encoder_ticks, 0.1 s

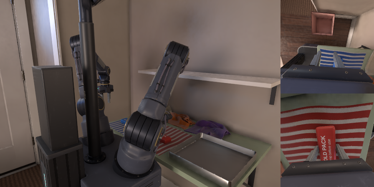R joints -30 48 6 108 -40 39 -21, 385 22 24, 7 -1 -100, -100 0 -7, 58. L joints 23 4 -19 107 -16 57 -124, 300 474 150, 0 0 -100, 100 0 0, 41. Torso joints 459. Base. Camera -321 -630 489, 64 74 -22, 76 -65 -1
1707,2599,2122,3280,1594,2492,1804,58,2307,2093,1831,3262,1867,2695,632,41,459,0,0,2048

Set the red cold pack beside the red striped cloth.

1706,2600,2121,3280,1593,2492,1805,78,2307,2093,1831,3262,1867,2695,632,41,459,0,0,2048
